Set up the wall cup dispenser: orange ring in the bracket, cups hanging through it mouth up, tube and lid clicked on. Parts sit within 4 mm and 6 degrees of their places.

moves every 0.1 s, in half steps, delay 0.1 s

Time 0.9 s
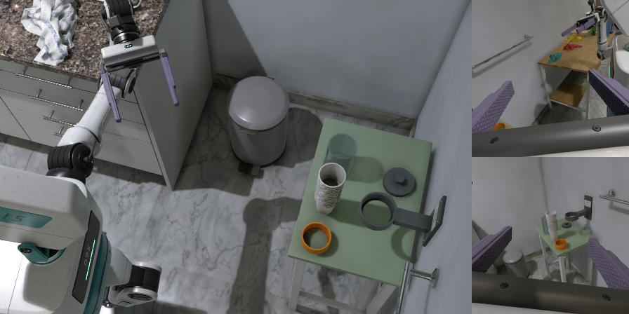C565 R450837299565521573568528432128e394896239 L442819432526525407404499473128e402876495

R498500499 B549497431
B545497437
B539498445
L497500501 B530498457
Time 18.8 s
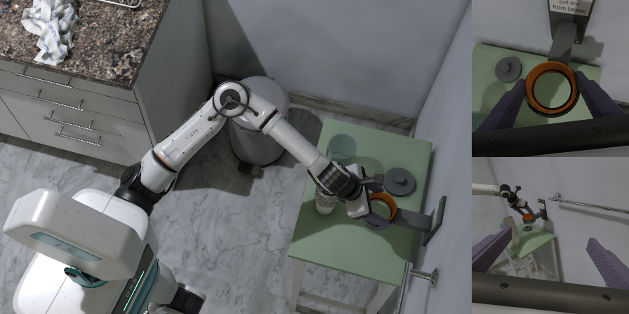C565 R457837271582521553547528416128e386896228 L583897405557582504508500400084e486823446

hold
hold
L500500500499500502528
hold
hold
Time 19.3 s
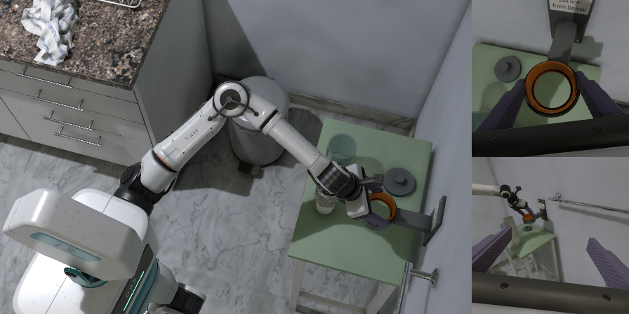C565 R457837271582521553547528416128e386896228 L583897405556583504508499400084e486823446

hold
hold
hold
hold
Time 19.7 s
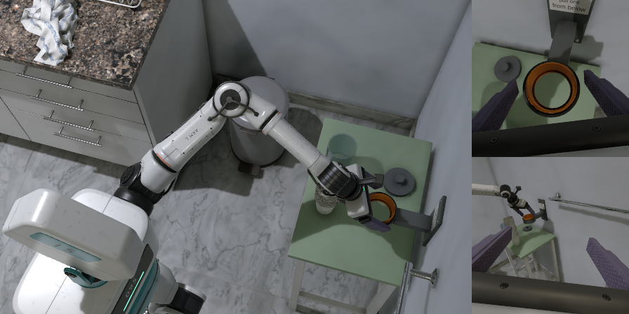C565 R457837271582521553547528416128e386896228 L583897405556583504508499400112e486823446

hold
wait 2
L490478501501502498500
L476454505501504498500
L456444520501508494500
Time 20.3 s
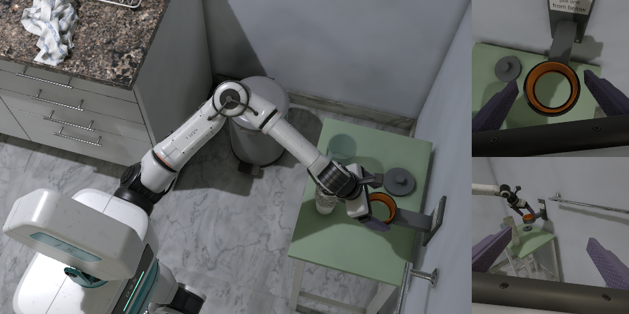C565 R457837271582521553547528416128e386896228 L582896405557582504507499400112e485823447

L439448536499514490500e435526587
L433458547498516487500e425564604
L433466551500516488495
L441478546500516488500
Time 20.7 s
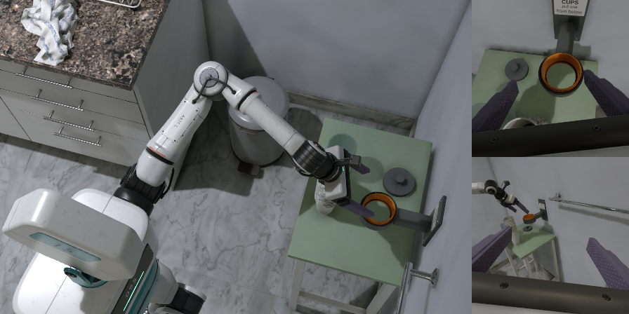C565 R457837271582521553547528416128e386896228 L568883413563577497497499400112e468835469

L448490537501514491500
L451498532500512493497e483678518
L442502536501514491500e476682493
L429512546502514489500e455666483
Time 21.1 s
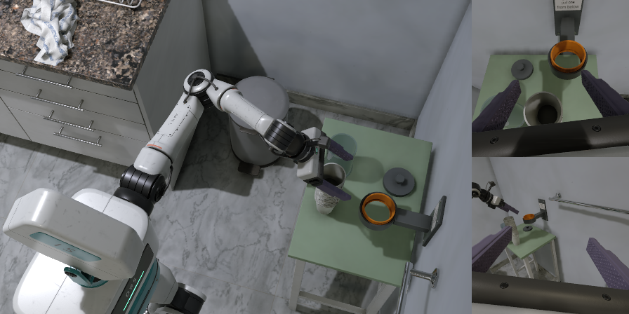C565 R457837271582521553547528416128e386896228 L558880419568572489486498401104e464863475

L431520539501512491500e448626479
L445522526501510494500e453586482
L469514514
hold
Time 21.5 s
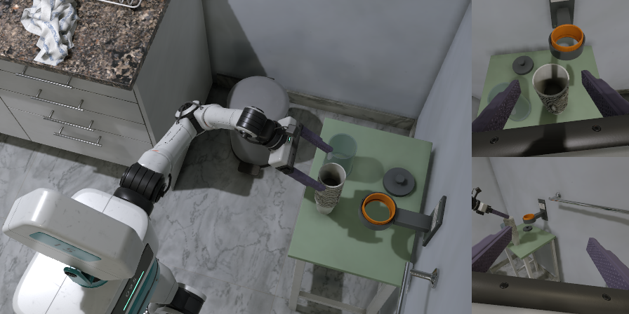C565 R457837271582521553547528416128e386896228 L543884427572567482476500403104e453894470

L499502502500500500500
hold
hold
L508520498
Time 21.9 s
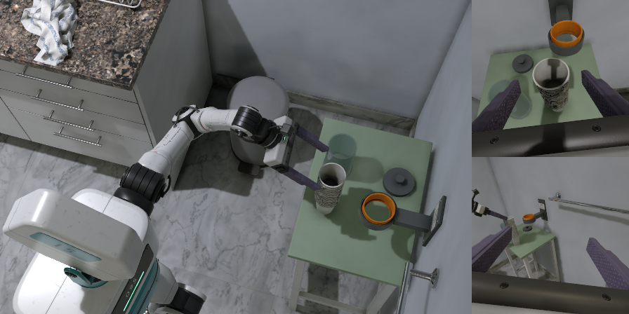C565 R457837271582521553547528416128e386896228 L543884428573566482476500403104e452894470

L519546495
L530566492
L533576491
L533578491
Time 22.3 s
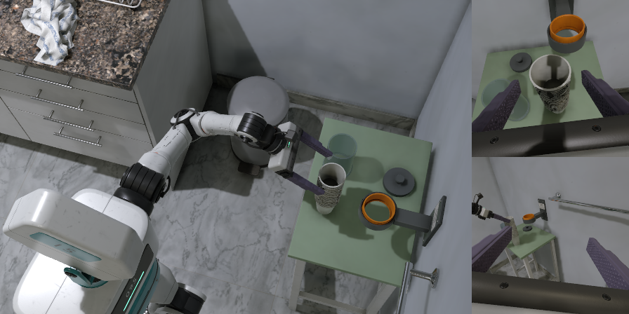C565 R457837271582521553547528416128e386896228 L547893427572567482476500403104e450897469

L530572492500500500497
L525558494
L519544495
L516538496500500500497
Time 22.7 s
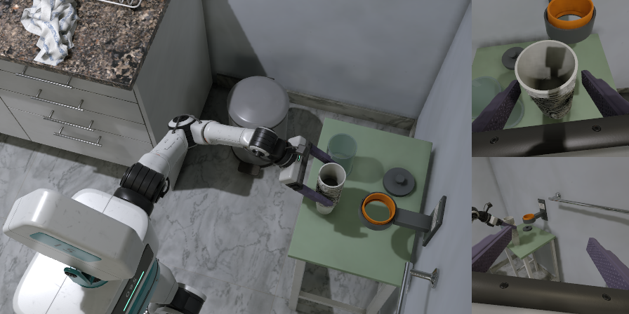C565 R457837271582521553547528416128e386896228 L554909425572567482476500403101e447903466

L514534496
L508520498500500500497
hold
L500500500500500500497
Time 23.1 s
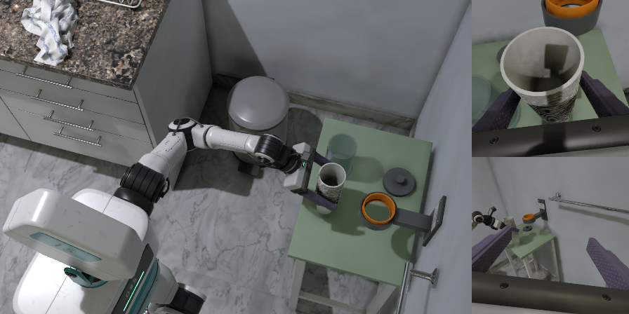C565 R457837271582521553547528416128e386896228 L556915424572567482476500403095e447904465

hold
L500500500500500500497
hold
L500500500500500500497
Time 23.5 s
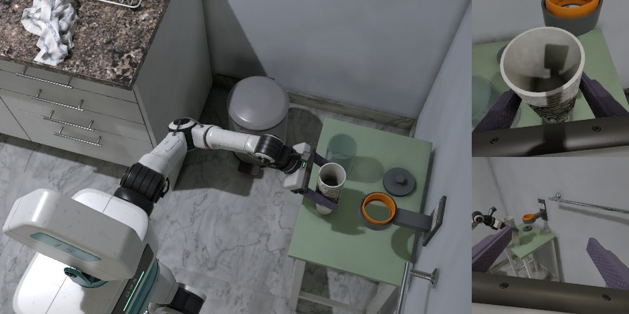C565 R457837271582521553547528416128e386896228 L556915424572567482476500403089e447904465

hold
L500500500500500500497
hold
L500498500500500500497
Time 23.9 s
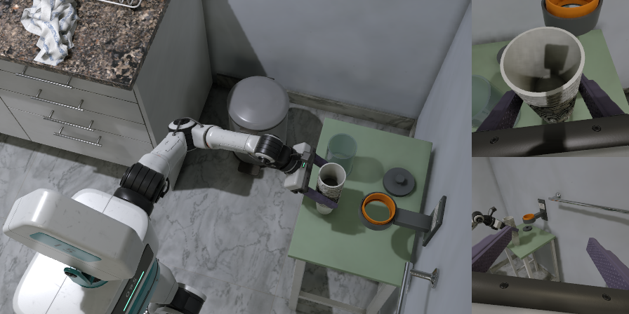C565 R457837271582521553547528416128e386896228 L556915424572567482476500403083e447904465

hold
L500500500500500500497
hold
L500500500500500500497
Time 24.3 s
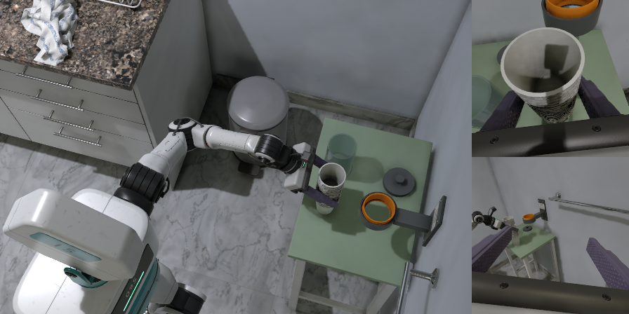C565 R457837271582521553547528416128e386896228 L556915424572567482476500403077e447904465

hold
L500500500500500500497
hold
hold
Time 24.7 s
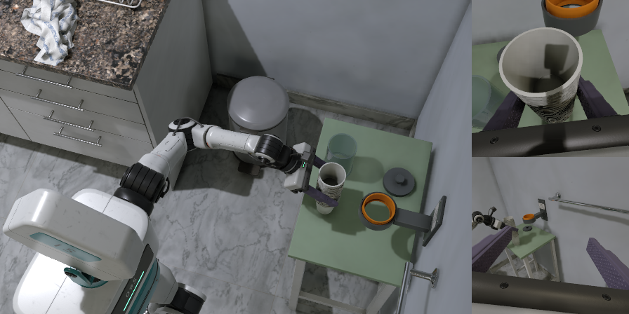C565 R457837271582521553547528416128e386896228 L556915424572567482476500403072e447904465

hold
L500500500500500500497
L500500500500500500496
L500500500500500500508
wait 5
L500474500
L500446500
L503420499
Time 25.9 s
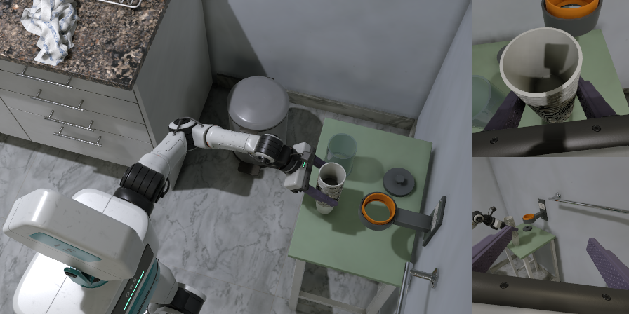C565 R457837271582521553547528416128e386896228 L556911424572567482476500403071e450901466

L505408496
L504402493
L505402491
L509402489
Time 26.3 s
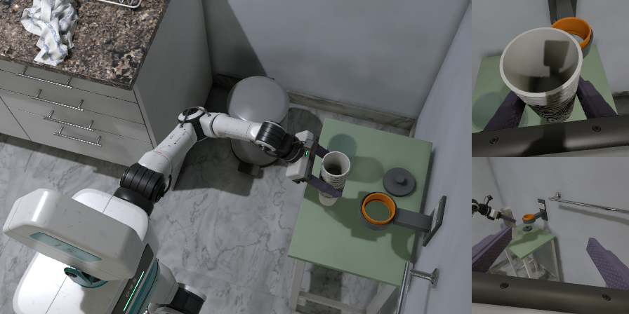C565 R457837271582521553547528416128e386896228 L557894423572567482476500403071e457892469

L510404483
L514406476
L520410474
L520426477
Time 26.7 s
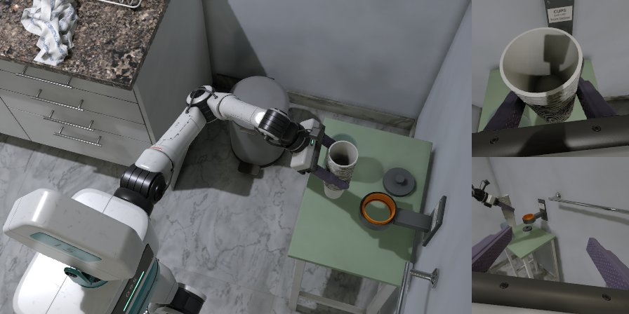C565 R457837271582521553547528416128e386896228 L559873420572567483476500403071e465870473

L519446479e487380499
L514474485e494436494
hold
L501498498
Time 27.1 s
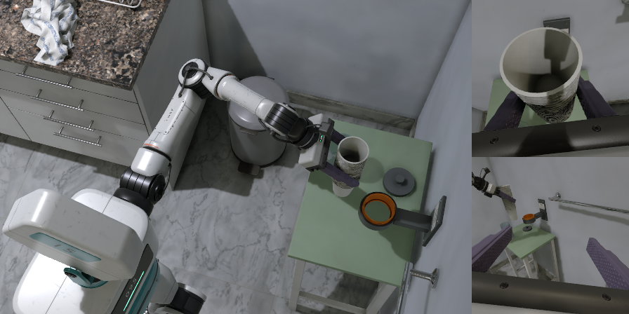C565 R457837271582521553547528416128e386896228 L563861415572567483476500403071e463844474

hold
hold
L522492485
L549482468
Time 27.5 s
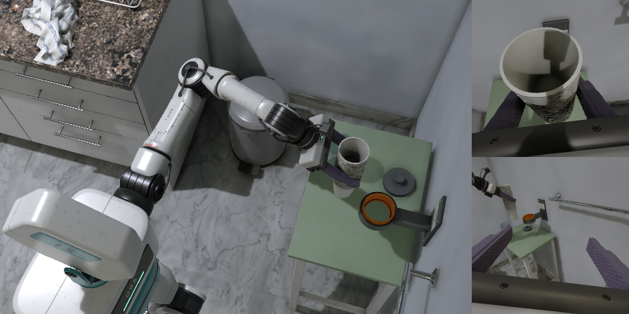C565 R457837271582521553547528416128e386896228 L563861415572567482476500403071e463843474

L573482455
L587492451
L583504458
L566514471
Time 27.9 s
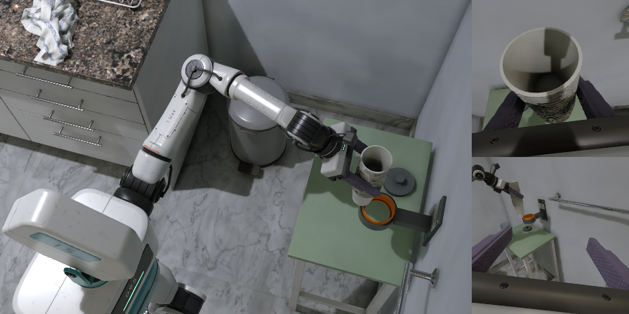C565 R457837271582521553547528416128e386896228 L578858407572568483476500403071e469822462

L538534487
L513556498
L502578501e508530514
L500590500
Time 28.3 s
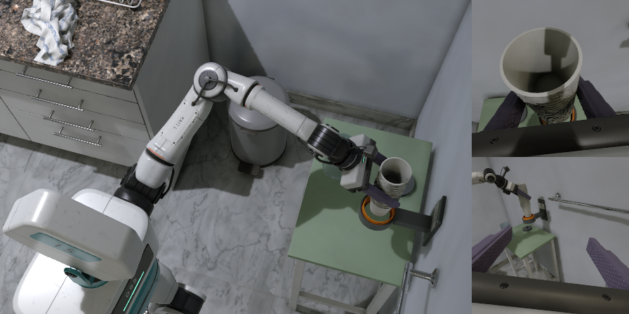C565 R457837271582521553547528416128e386896228 L587868403572567482476500403071e476822457

L500576500
L498554499
L497542501
L499540502
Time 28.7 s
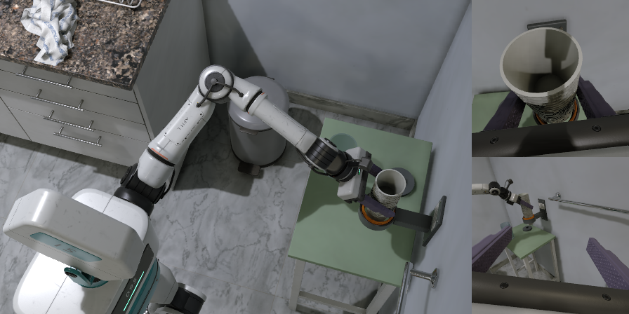C565 R457837271582521553547528416128e386896228 L587882403572567482476500403071e477825458

L499542502
L500540500500500500532
L500526500
hold
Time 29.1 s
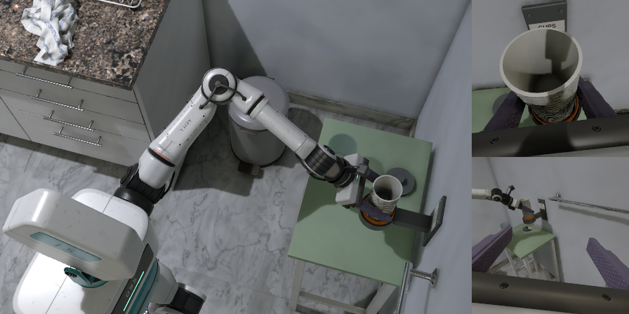C565 R457837271582521553547528416128e386896228 L587892403572567482476500403071e479828457

L498502499
hold
hold
hold
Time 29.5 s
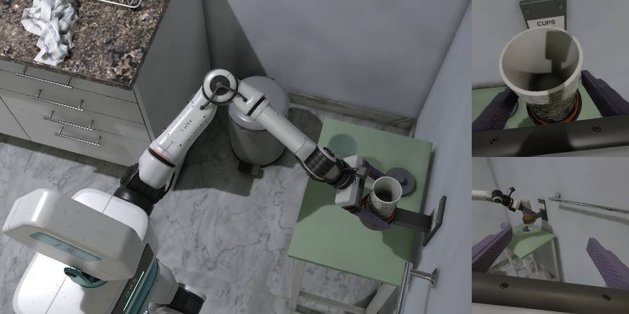C565 R457837271582521553547528416128e386896228 L587892403572567482476500403103e479828457

hold
L472494509
L441490519500498500500
L417494530498492499500
L411504538500488500503
